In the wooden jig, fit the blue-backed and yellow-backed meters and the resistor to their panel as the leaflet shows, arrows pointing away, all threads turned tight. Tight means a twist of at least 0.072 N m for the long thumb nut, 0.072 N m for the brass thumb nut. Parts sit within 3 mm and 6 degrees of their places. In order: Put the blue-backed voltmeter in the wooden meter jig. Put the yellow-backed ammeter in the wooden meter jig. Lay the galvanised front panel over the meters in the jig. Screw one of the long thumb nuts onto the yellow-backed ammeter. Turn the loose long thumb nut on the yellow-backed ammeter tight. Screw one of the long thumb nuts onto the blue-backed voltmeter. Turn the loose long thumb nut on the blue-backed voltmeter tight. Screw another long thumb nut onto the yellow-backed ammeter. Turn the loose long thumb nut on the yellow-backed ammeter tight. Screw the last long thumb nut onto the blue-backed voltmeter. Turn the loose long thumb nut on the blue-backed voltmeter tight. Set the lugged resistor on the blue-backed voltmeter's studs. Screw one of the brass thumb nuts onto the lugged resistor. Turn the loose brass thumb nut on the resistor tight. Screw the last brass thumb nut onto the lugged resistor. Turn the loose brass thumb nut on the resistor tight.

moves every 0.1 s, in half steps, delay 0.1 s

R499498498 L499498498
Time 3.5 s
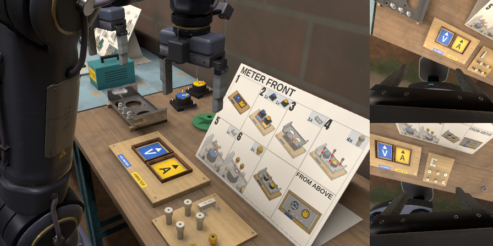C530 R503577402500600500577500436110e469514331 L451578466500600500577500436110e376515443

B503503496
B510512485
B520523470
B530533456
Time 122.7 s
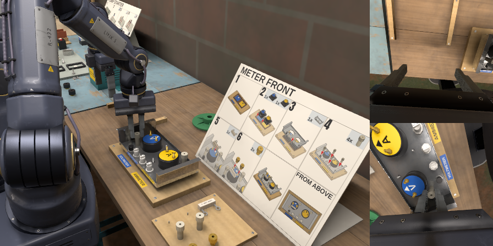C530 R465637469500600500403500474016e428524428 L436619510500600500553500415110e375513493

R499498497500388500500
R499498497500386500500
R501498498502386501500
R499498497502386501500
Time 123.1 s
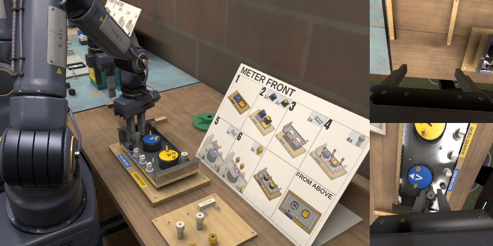C530 R465638469500600499443499418025e437521425 L436619510500600500553500415110e375513493

R499498497502388501500
R498498499500390500500
R499498497500390500500
R499500497500388500500
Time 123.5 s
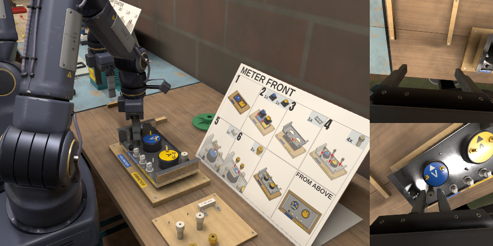C530 R465638469500600500520500402025e447520421 L436619510500600500553500415110e375513493

R499500497500388500500
R500498500500388500500
R500498500502388501500
R499498497502388501500
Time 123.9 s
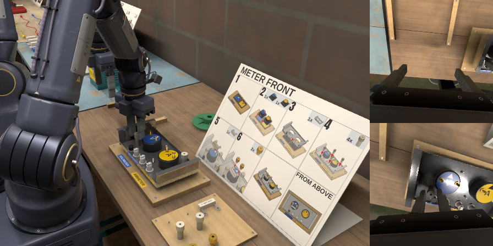C530 R465638469500600500585500447025e456520418 L436619510500600500553500415110e375513493

R499500497500390500500
R499500497500390500500
R499500497500388500500
R499498497500386500500
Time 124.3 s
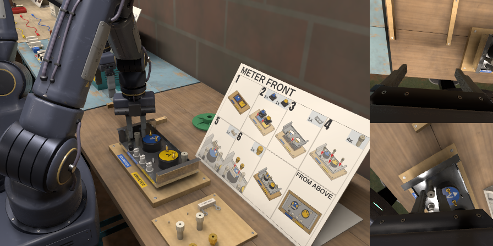C530 R465638469500600500597500524025e465522415 L436619510500600500553500415110e375513493

R498498499500388500500
R498498499500386500500
R498500499500388500500
R499500497500388500500e532516493
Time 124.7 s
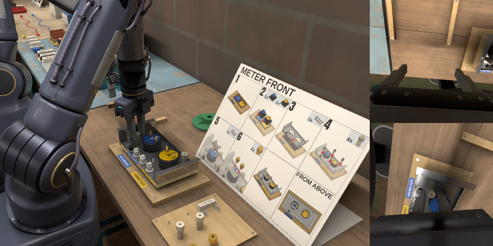C530 R465637469500600500550500586025e473525413 L436619510500600500553500415110e375513493

R501500498500390500500
R499498497500390500500
R498498499499388502500
R498500499499386502500
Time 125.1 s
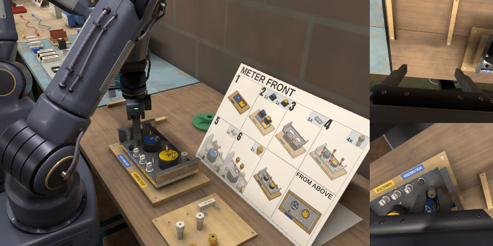C530 R465638469500600500473500596025e480529411 L436619510500600500553500415110e375513493

R500500500502386501500
R499500497502394501475
R499498497500428500500
R498500499500468500500
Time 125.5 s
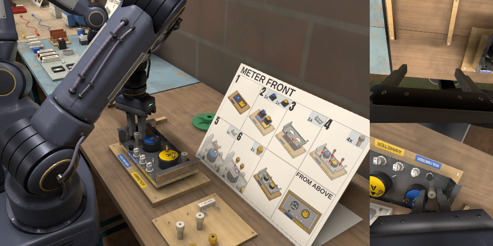C530 R465638469500600500412500548025e487534409 L436619510500600500553500415110e375513493

hold
R499500497500498500500
hold
hold
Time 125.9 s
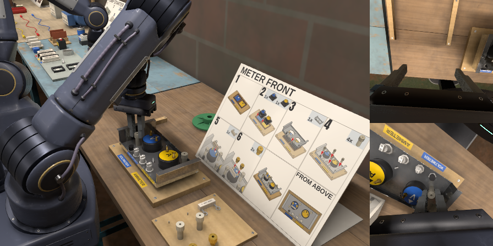C530 R465637469500600500406500535016e488535409 L436619510500600500553500415110e375513493

hold
hold
R499500497500546500500
R499500497500590500500
R499500497500612500500
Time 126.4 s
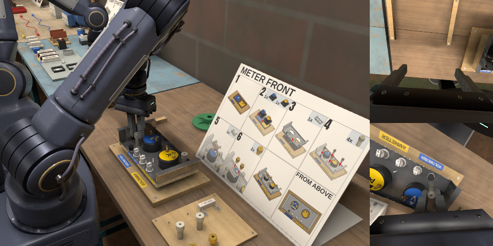C530 R465637469499600500415499553016e488534409 L436619510500600500553500415110e375513493

R501500496498614499500
R501500496498612499500
R501500496498614499500
R501500496499616497500
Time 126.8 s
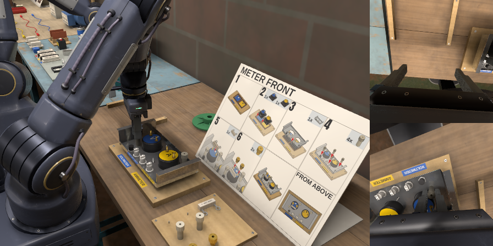C530 R465638469499600500479500598016e481529411 L436619510500600500553500415110e375513493

R501500496498614499500
R501500496498612499500
R501500496498610499500
R501500496498612499500
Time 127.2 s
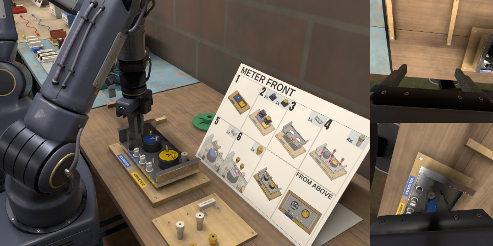C530 R465638470499600501556500583016e474525412 L436619510500600500553500415110e375513493

R499500494498614499500
R499500494498614499500e453486516
R499500494497612501500
R499500494497614501500
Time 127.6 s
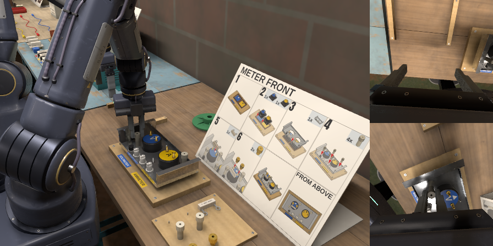C530 R465638470500600500600500506016e463522416 L436619510500600500553500415110e375513493

R499500494498608499500
R499500494498592499500
R499500494500570500500
R499500494500558500500
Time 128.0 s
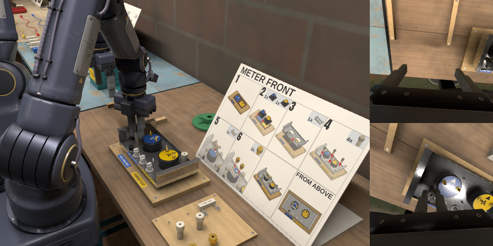C530 R465638469500600500586500449016e457520418 L436619510500600500553500415110e375513493

R499500494498552499500
R499500494497540501500
R499500494499526502500
R499500494500520500500
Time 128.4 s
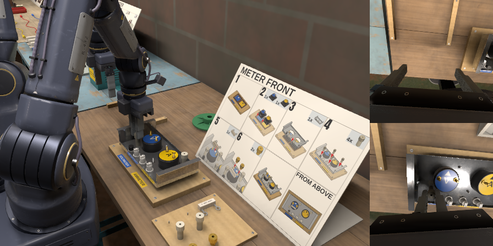C530 R465638469500600500565500424016e453520419 L436619510500600500553500415110e375513493

R499500494500518500500
R499500494498518499500
R499498497500496500500
hold
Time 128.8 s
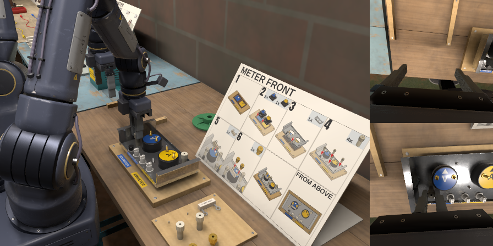C530 R465638469500600500555500417016e452520419 L436619510500600500553500415110e375513493

hold
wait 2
R499498497500498500511
hold
hold
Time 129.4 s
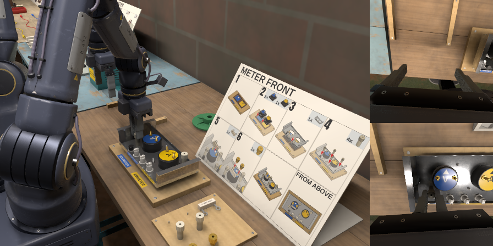C530 R465638469500600500560500420017e452520419 L436619510500600500553500415110e375513493

hold
R498496499
R498484499
R503468492
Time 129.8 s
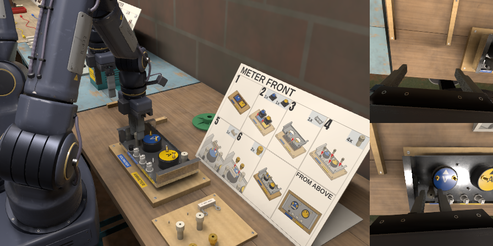C530 R465637469500600500560500420027e452520419 L436619510500600500553500415110e375513493

R515456471500492500500
R527454446500482500504
R543470423500474500500
R551490409500472500500
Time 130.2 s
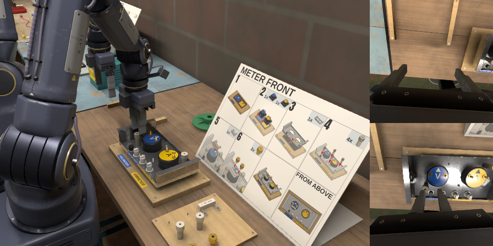C530 R468630464500600500565501424027e453516410 L436619510500600500553500415110e375513493

R554500404500470500500
R554500401500468500500
R553500403498468499500
R554500401498470499500
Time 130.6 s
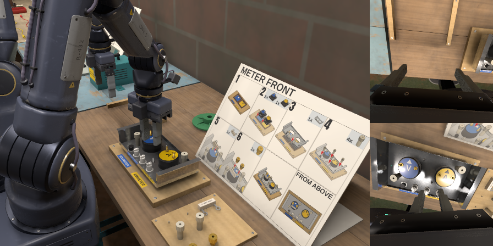C530 R479628445499600501580501439031e460513394 L436619510500600500553500415110e375513493

R554500401498468499500
R554500404500468500500
R555500402500468500500
R554500404498470499500
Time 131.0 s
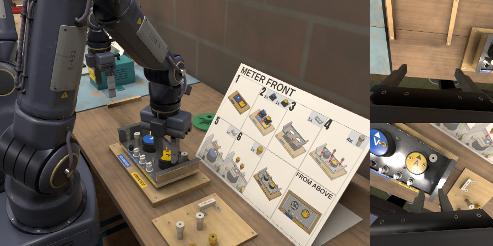C530 R492629423499600501592501461031e462513376 L436619510500600500553500415110e375513493

R554500401498468499500
R551502404498468499500
R551514409498470499500
R545526421499474497500
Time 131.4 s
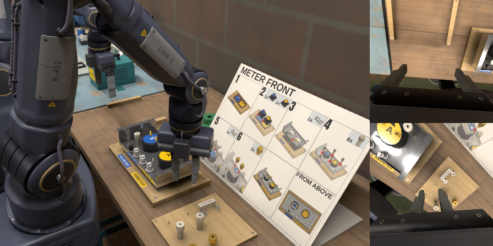C530 R501629405499600500598501480031e461514369 L436619510500600500553500415110e375513493

R528534449500484500500
R510532478500492500500
R501518496
R498506499
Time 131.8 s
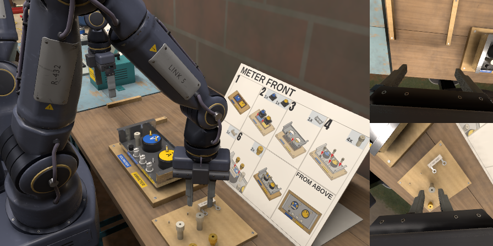C530 R508635394499600501600501493031e466515369 L436619510500600500553500415110e375513493

hold
hold
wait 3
R497500501
hold
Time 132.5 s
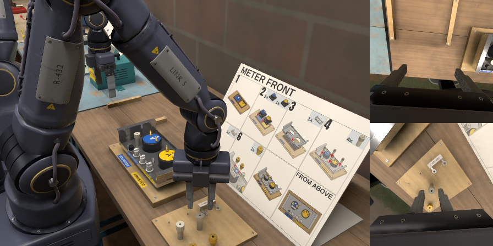C530 R508636394500600500600500493031e467516370 L436619510500600500553500415110e375513493

R497498501
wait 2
R499504497
R497512493
R498522492
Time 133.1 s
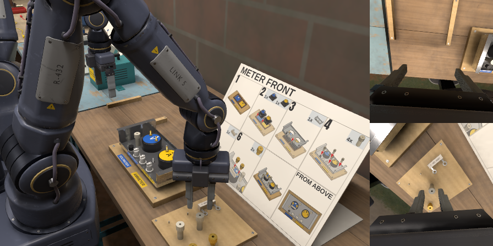C530 R508636394500600500600500493031e467516370 L436619510500600500553500415110e375513493

R497530493
R498528496
R498520499
R500510500
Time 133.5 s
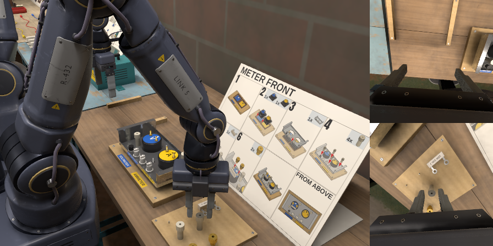C530 R508643393500600500600500493031e472518373 L436619510500600500553500415110e375513493

R498504499
hold
R498498499500500500469
hold
hold
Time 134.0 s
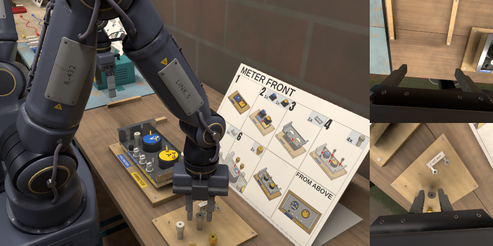C530 R508644393500600500600500493031e472518373 L436619510500600500553500415110e375513493

hold
hold
hold
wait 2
R498484499501496498500
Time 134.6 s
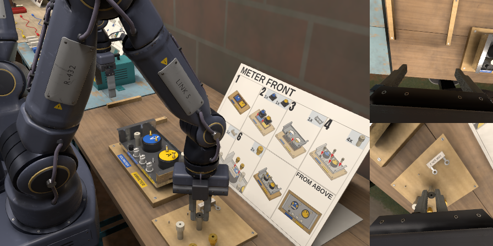C530 R508643393500600500600500493016e472518373 L436619510500600500553500415110e375513493

R498462499501492498500
R498428499498482499500
R495408507498470499500
R481414531500442500500
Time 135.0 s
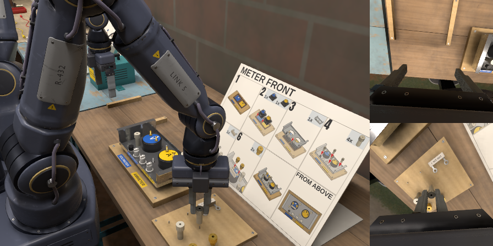C530 R508636393500600500600500499016e466516368 L436619510500600500553500415110e375513493

R465440561499414502500
R454470585499396502500
R448488593500390500500
R446498596500388500500
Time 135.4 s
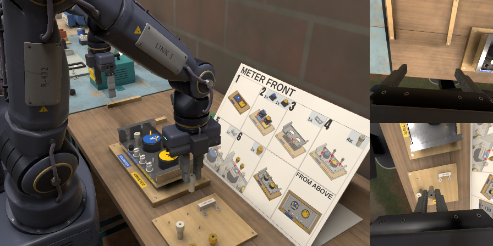C530 R502623404500600500586500552016e458514364 L436619510500600500553500415110e375513493

R446500596500386500500
R445500598502386501500e524500550
R445500598502386501500e523502555
R445500598500386500500
